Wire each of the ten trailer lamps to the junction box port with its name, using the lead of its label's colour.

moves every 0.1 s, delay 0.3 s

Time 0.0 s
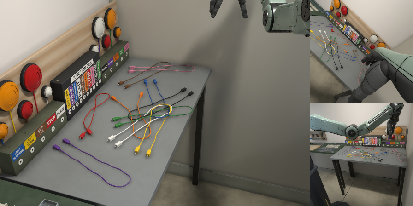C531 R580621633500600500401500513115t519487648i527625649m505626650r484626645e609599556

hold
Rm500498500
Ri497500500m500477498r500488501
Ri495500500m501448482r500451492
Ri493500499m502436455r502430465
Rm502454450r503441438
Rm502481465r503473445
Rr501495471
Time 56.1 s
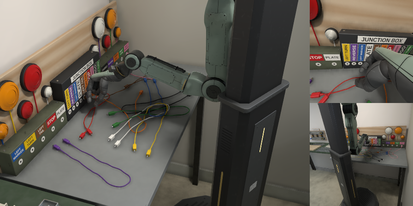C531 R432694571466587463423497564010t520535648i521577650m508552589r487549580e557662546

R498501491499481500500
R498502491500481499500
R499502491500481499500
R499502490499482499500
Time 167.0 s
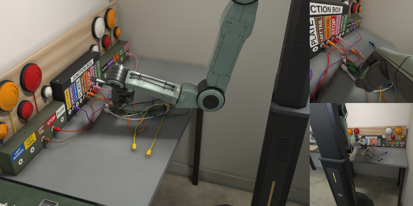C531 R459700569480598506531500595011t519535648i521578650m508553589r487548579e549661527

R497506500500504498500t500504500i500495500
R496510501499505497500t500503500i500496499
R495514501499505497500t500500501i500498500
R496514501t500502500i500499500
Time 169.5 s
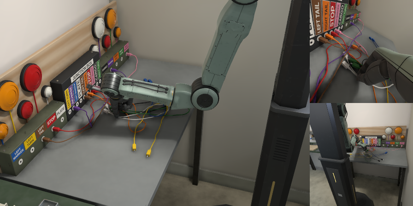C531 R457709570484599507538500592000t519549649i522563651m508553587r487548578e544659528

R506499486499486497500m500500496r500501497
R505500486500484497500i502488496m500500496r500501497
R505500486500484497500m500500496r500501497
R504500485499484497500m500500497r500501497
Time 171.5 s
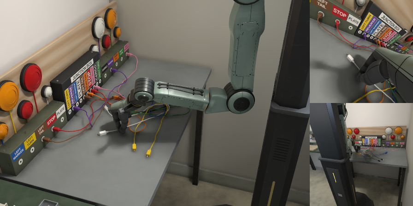C531 R464709540498600498432500573000t518549649i522562650m508554576r487552567e575662526

Rt501488499i498515501m500498510r500499508
Rt501489500i499516501m500499509r500498508
Rt500492500i499512499m500500507r500499505
Ri499504499m500500503
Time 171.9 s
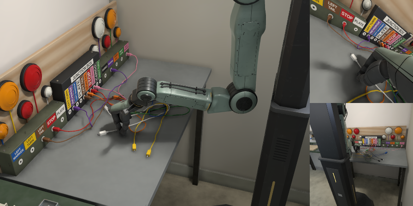C531 R465709538498600497426500568000t518547649i523561650m508553579r487550571e577662526

Rm500501502
Rr500500501
R500499500
hold
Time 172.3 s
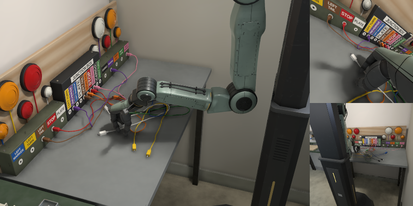C531 R465709538498600497426501568009t519536649i521577650m508552589r487549579e576662526

R500498500t500501500
R500497500t500499500i500502500
R500496500
R500494500
R500488502
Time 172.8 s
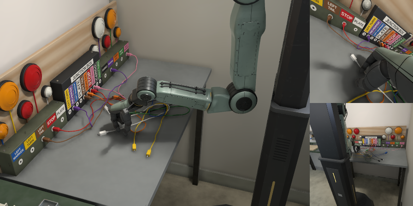C531 R465708538498600497427500568009t519536649i521576650m508553590r487548580e576662526

R499482503
R498479506
R497479509
R497483509
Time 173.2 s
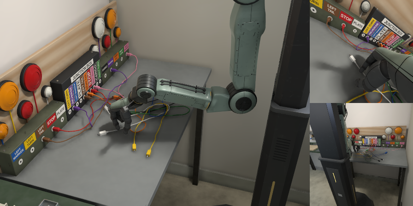C531 R465705538498600497426500568011t519535649i521578650m508553590r487548580e576662526

R498489506
R499495503
hold
hold
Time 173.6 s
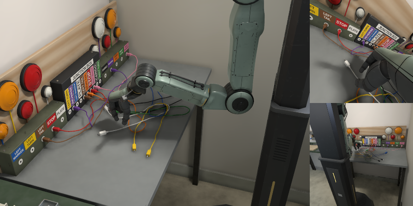C531 R464696542498600497427500568011t519535649i521578650m508553590r487548580e573662525

R500500501500502500500
R499500503500504501500
R498501506499508502500
R498502508498511502500
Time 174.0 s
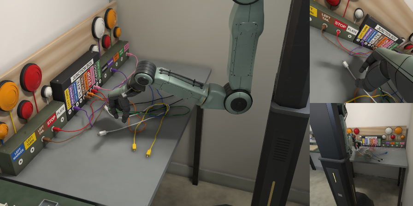C531 R464695543498600497427501568011t519535649i521578650m508553590r487548580e573662525

R498502509498514503500
R497502511498516503500
R497502511498516503500
R497502511498516504500
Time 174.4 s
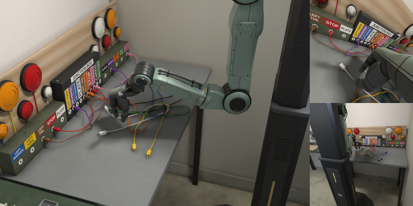C531 R463696545495600496437500577011t519535649i521578650m508553590r487548580e571662525

R498502511498517504500
R498502511498517504500
R497501511499516504500
R497502510499516503500
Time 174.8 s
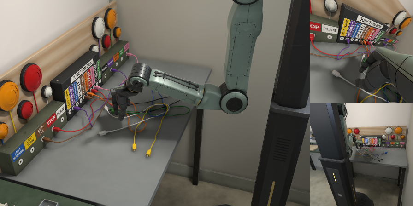C531 R461697550488599494458500591011t519535649i521578650m508553590r487548580e569662525

R497501510499517503500
R497501511500517504500
R497502510500516504500
R497502510500516504500
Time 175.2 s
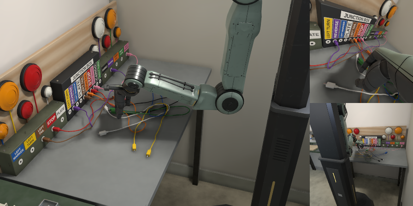C531 R460697555481598496482500598011t519535649i521578650m508553590r487548580e565662526

R497501510501517504500
R497502510501517504500
R497503510501516504500
R497504510501516504500
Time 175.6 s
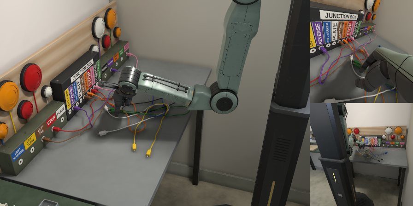C531 R459698560474597502507500600011t519535649i521578650m508553590r487548580e560662526

R497503510501516504500
R497503509501516503500
R497503508502515503500
R497503507502513503500
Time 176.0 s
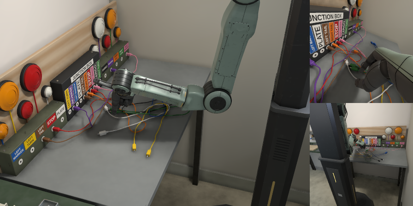C531 R457699565469595511532500595011t519535649i521578650m508553590r487548580e554661526

R498502505501509502500
R499501503500505501500
R500501502500502500500
R500500501
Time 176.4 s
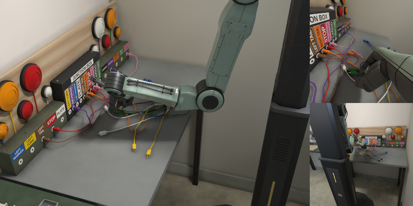C531 R456700569468593520551500586011t519535649i521578650m508553590r487548580e548660526

hold
hold
R498503499500499499500t501502500i500499500
R497507498499498499500t500505500i500496500
R497511497498498498500
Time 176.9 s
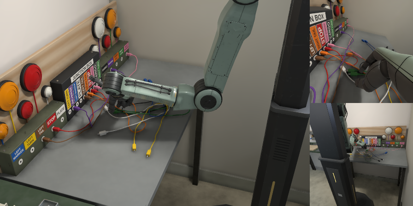C531 R456701570469593521554500584011t519535649i521578650m508553590r487548580e546660526

R497513498499498498500t501500500i500499500
R498513499499498499500t501504499i501496499m500500498r500500499
R499512499t500501500i500499500m500499500r500500499
R501509500500500500500i500499500
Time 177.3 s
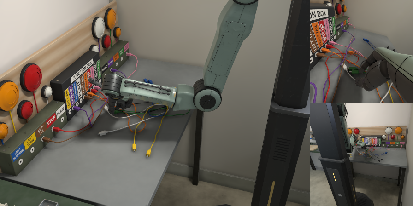C531 R455704569470594519552500585006t519539649i521575650m508553590r487548580e545660526

R500505500t500503499i500496499m500500499r500500499
R500502500t500508498i501492498m500499496r500500496
Rt501509498i502492498
Rt500498501i500503501m500500502r500500502
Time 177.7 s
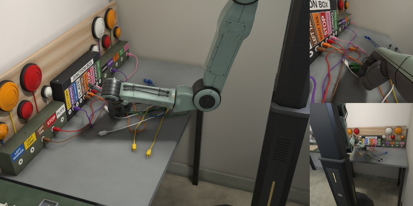C531 R454709568470594517551500586003t520540648i521573650m508552590r487548579e545660526

Rt499498502i499503502
Rt499499502i499502502
Rt500503501i500497501
Rt500505500i501495500
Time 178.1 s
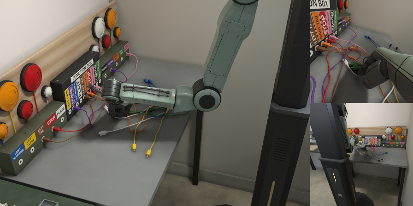C531 R454709568470594518551500586000t520547647i523567649m508551587r487548576e545660526

Rt500505500i501494500
Rt500503499i500496499
R500501500t500507498i501491497m500500497r500500498
Rt501512496i502487495m500499496r500500496
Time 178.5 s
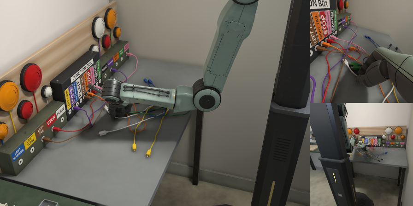C531 R454709568470594518551500586000t520547649i522567651m508552590r487549580e545660526

hold
Rt502515496i502490497m500500496r500500496
R501501498500498499500i502490497m500500496r500500497
R502501497499495498500m500500496r500500497
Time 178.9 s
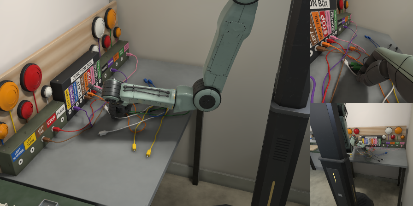C531 R454709568470594518551500586000t519548649i523561650m508552587r487549578e545660526

R503500495498491497500t501515496i501488496m500500496r500501497
R505500493498488496500m500500496r500501497
R506500492498486495500m500500496r500501497
R506500492499485494500m500501497r500501497
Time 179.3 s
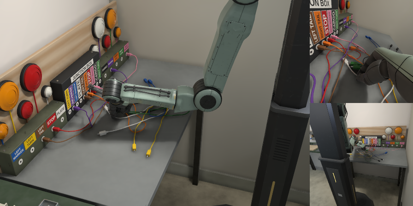C531 R455709568471594516548500588000t520550649i523563651m508552582r487549573e546660526

R505500492499485494500
R504500492499485495500m500502499r500501498
R504500494499485496500m500501499r500501499
R504500496499484496500m500501499
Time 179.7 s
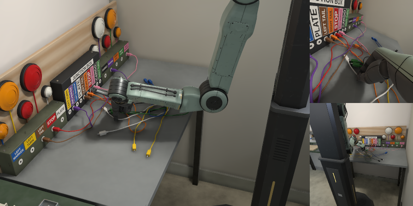C531 R457709564476597508529500596000t519550650i522563651m508552577r487550569e552661526

R504500497500484496500
R503500496500484497500
R503500496500484497500
R503500496501484497500
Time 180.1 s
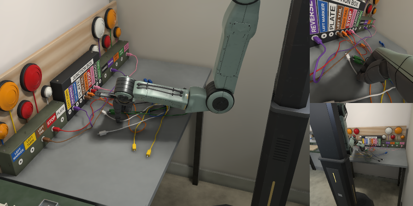C531 R459709561482598501506500600000t519550650i522563651m508554576r487551568e557662526

R503500496501484497500
R503500496501484497500
R503500497501483497500
R502500497501483498500
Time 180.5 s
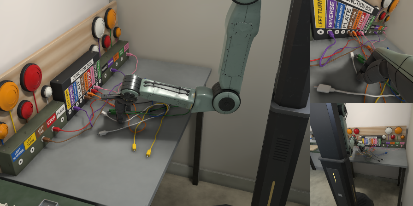C531 R461709559487599498481500598000t519550650i522563651m508554576r487551567e563662526

R502500498501484499500t502510497i502490497
R502500498501484499500i501491497
R502500498500483499500t501508498i501492498m500500502r500500501
R502500498500485499500t501508497m500499503r500499502
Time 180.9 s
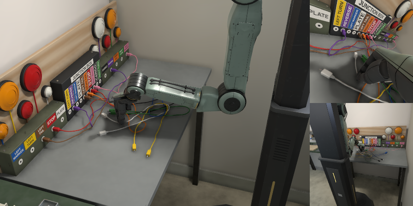C531 R462709557492600497457500590000t519550650i522563650m508554576r487551567e568662525

R501500499501489499500m500499503r500499503
R500500499501493500500t501508497
R500500499500496500500t501503499i500496499m500500503r500499503
Rt501494500i499507501m500500507r500499506
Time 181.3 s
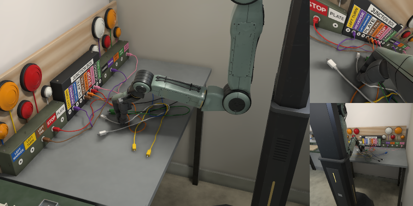C531 R463709556495600496436500577000t519550650i522563651m508554577r487551568e573662525

Rt501488500i498514501m500499509r500499507
Rt501489500i499509499m500500507r500499507
Ri498514498m500500504
Rt500497499i499513496
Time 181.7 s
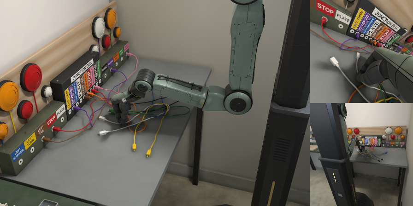C531 R463709556496600497431500572000t518548649i522564651m508553582r487549573e573662524

Ri499506499
Ri500499501
Rt500499500i500496501
R500499500
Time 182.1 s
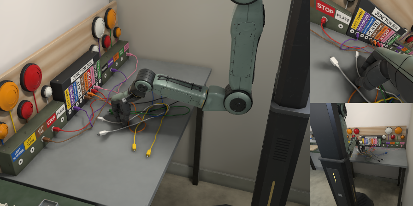C531 R463709556496600497431500572008t519538649i521577649m508553589r487548580e573662524

R500498500i500498500
R500497500t500498500i500501500
R500495500
R500493500
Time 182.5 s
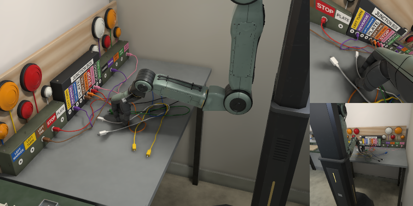C531 R463709556496600497431500572008t519537648i521576650m508553589r487548580e573662524

R500488502
R501483504
R502479507
R503478510
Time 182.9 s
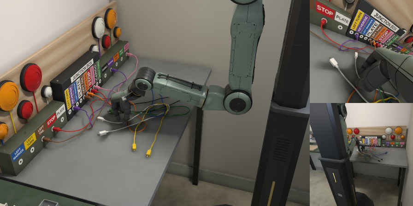C531 R463707556496600497431500572010t519535648i521577650m508553589r487548580e573662524

R503483510
R502490507
R501495503
R500498501
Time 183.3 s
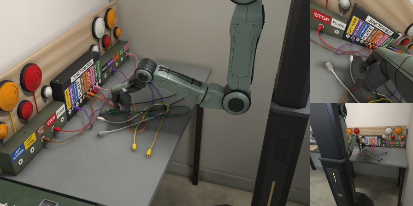C531 R464698559496600497431499572011t519535648i521577650m508553589r487548580e572662524

hold
hold
R500500502500498500500
R500500504501496499500
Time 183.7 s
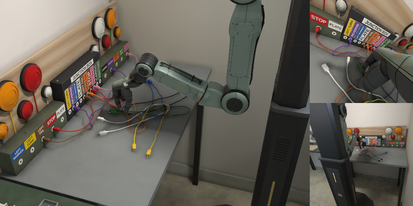C531 R464695561496600497431500572011t519535648i521577650m508553589r487548580e571662525

R501499508501492499500
R501498512501489499500
R502498515502486499500
R502497517503483499500
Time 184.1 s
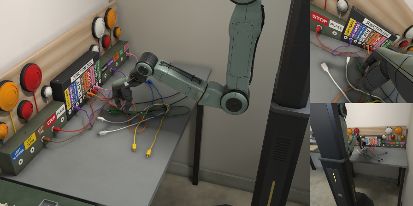C531 R465695562497600497428500569011t519535648i521577650m508553589r487548580e571662525

R503498518503483499500
R503498517503483498500
R502499517503483498500
R502499518503483499500
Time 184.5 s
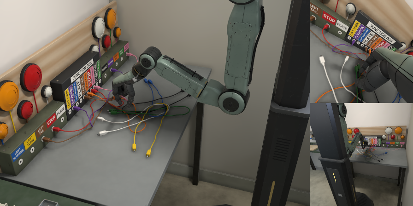C531 R466694569499600500414499551011t519535648i521577650m508553589r487548580e570662524

R503500518502483499500
R503500517503483500500
R502500517503483500500
R503500517503483499500
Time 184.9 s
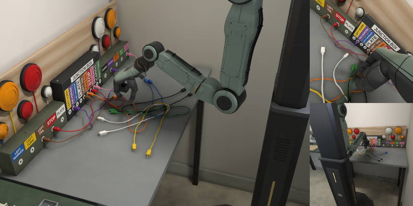C531 R467694577501600504404500527011t519535648i521577650m508553589r487548580e566662526

R503500518503483500500
R503501518503483500500
R503502518503483500500
R503503517503483500500
